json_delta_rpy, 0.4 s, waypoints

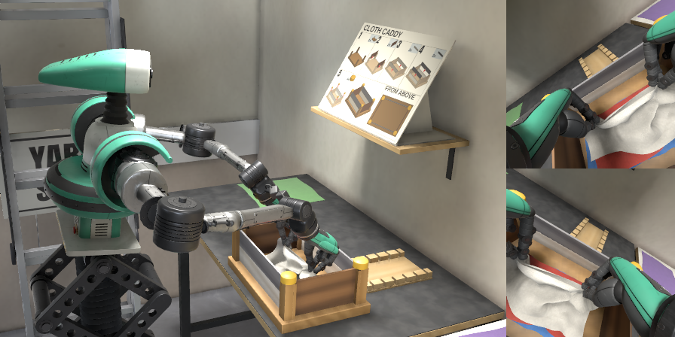R 472 -363 902, -7 17 -98, 100 1 -7, 0, tips 15 38 125, 25 49 125, 6 49 126, -10 43 56, -22 42 51. L 469 -209 903, -7 -12 -99, -100 1 7, 0, tips 9 -41 124, 23 -44 124, 6 -57 124, -10 -43 56, -22 -42 51. Base. Camera -215 -1569 1660, 37 87 -34, 92 -38 2

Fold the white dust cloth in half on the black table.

{"right": {"position": {"x": -17.3, "y": 0.6, "z": 42.6}, "rotation": {"roll": 0.1, "pitch": 0.1, "yaw": 0.1}, "thumb": {"thumb_x": 5.8, "thumb_y": 42.9, "thumb_z": -24.5}, "index": {"index_x": -7.8, "index_y": -19.9, "index_z": -10.8}, "middle": {"middle_x": -2.5, "middle_y": -21.1, "middle_z": -14.4}, "ring": {"ring_x": 0.0, "ring_y": -0.1, "ring_z": 0.3}, "little": {"little_x": 0.4, "little_y": 0.0, "little_z": -0.1}}, "left": {"position": {"x": -17.3, "y": -1.1, "z": 42.0}, "rotation": {"roll": -0.1, "pitch": -0.8, "yaw": 0.0}, "thumb": {"thumb_x": 7.4, "thumb_y": -20.2, "thumb_z": -7.9}, "index": {"index_x": -2.7, "index_y": 6.1, "index_z": -2.6}, "middle": {"middle_x": -0.5, "middle_y": 8.1, "middle_z": -3.2}, "ring": {"ring_x": -0.1, "ring_y": 0.0, "ring_z": -0.1}, "little": {"little_x": 0.4, "little_y": 0.0, "little_z": 0.1}}, "base": {"forward": -0.1, "left": -0.2, "turn_left": 0.0}}
